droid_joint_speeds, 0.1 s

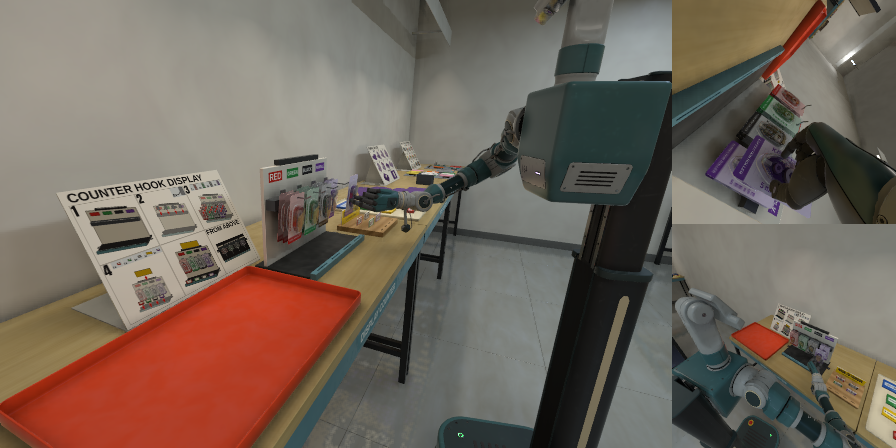R joints -19 70 -15 111 -113 -28 77, 520 -313 160, 97 -24 10, 24 97 0, 22, tips 14 21 124, 14 72 125, 7 45 63, -10 43 56, -22 42 51. Torso joints 713. Base. Camera 394 792 400, 17 -94 -28, -98 -18 2

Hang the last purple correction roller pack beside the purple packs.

[0.29, -0.08, -0.24, -0.18, -0.16, 0.06, 0.20, 0.93, 0.000, 0.000, 0.000, 0.000, 0.000, 0.000, 0.000, 0.000, 0.000, 0.000, 0.000, 0.000, 0.000, 0.000, 0.000, 0.000, 0.000, 0.000, 0.00]
